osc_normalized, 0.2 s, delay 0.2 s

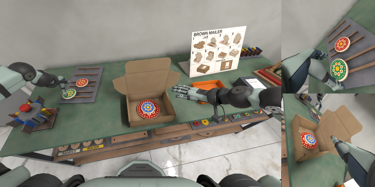R 408 -213 945, 12 13 -98, 70 69 18, 24, tips 47 87 62, 22 120 82, 3 128 86, -15 122 82. L 549 442 882, 1 1 -100, -92 -39 -1, 81, tips 13 14 101, 18 -90 104, 3 -94 103, -10 -94 100. Base. Head 0 52. Camera 129 0 1376, 61 0 -79, 0 -100 0

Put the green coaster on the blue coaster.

[0.000, 0.000, 0.000, 0.000, 0.000, 0.000, 0.40, 0.000, 0.000, 0.000, 0.000, 0.000, 0.000, 0.000, 0.000, 0.000, 0.000, 0.000, 0.000, 0.000, 0.000, 0.000, 0.000, 0.000, 0.000, -1.00, 0.000, 0.000, 0.000, 0.000, 0.000, 0.000, 0.000, 0.000, 0.000, 0.000, 0.000, 0.000, 0.000, 0.000, 0.000, 0.000, 0.000]
